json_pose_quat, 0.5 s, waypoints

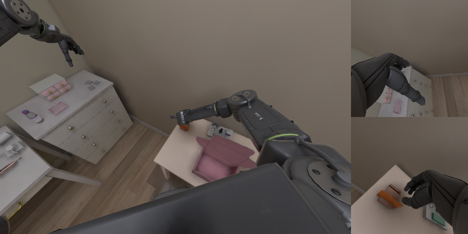R 539 -212 876, -1 -2 -100, 72 -70 1, 14, tips 12 26 104, 20 53 105, 5 52 105, -8 34 55, -18 33 50. L 723 266 1298, 0 0 -100, -98 22 0, 81, tips 13 10 103, 18 -89 104, 3 -90 105, -11 -90 102, -24 -88 86. Base. Head -15 54. Camera 126 -18 1560, 57 -15 -81, -26 -97 0
{"right": {"position": [0.539, -0.212, 0.876], "rotation": [0.007, 0.922, 0.388, -0.010], "gripper": 0.014, "thumb": [0.012, 0.026, 0.104], "index": [0.020, 0.053, 0.105], "middle": [0.005, 0.052, 0.105], "ring": [-0.008, 0.034, 0.055], "little": [-0.018, 0.033, 0.050]}, "left": {"position": [0.723, 0.266, 1.298], "rotation": [0.001, 0.625, -0.781, 0.000], "gripper": 0.081, "thumb": [0.013, 0.010, 0.103], "index": [0.018, -0.089, 0.104], "middle": [0.003, -0.090, 0.105], "ring": [-0.011, -0.090, 0.102], "little": [-0.024, -0.088, 0.086]}, "base": [0.000, 0.000, 0.000], "head": [-0.263, 0.942]}

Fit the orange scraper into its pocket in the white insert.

{"right": {"position": [0.542, -0.196, 0.867], "rotation": [0.005, 0.922, 0.386, -0.010], "thumb": [0.013, 0.027, 0.104], "ring": [-0.008, 0.033, 0.055], "little": [-0.017, 0.033, 0.049]}, "left": {"position": [0.723, 0.265, 1.299]}}
